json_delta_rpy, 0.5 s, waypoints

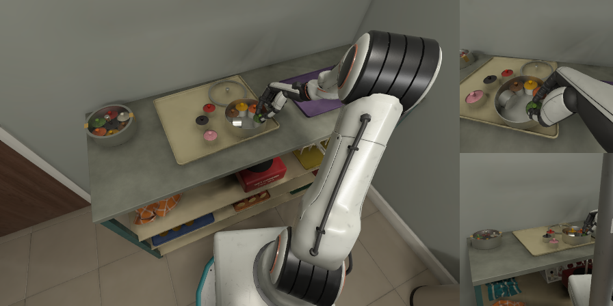R 645 -28 67, -16 54 -82, 97 26 -1, 7, tips 22 46 176, 22 86 178, 9 63 92, -14 59 82, -32 59 74. Camera 13 150 716, 56 -4 -82, -8 -100 0

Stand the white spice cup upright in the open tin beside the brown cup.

{"arm": {"position": {"x": -7.8, "y": 34.4, "z": 41.2}, "rotation": {"roll": -6.1, "pitch": -3.1, "yaw": 9.3}, "grip": 0.08, "thumb": {"thumb_x": -0.9, "thumb_y": -3.6, "thumb_z": 0.2}, "index": {"index_x": -0.8, "index_y": 4.5, "index_z": 0.1}, "middle": {"middle_x": 0.1, "middle_y": -2.9, "middle_z": 9.6}, "ring": {"ring_x": 0.0, "ring_y": -0.6, "ring_z": 6.7}, "little": {"little_x": 0.6, "little_y": -1.1, "little_z": 6.4}}}
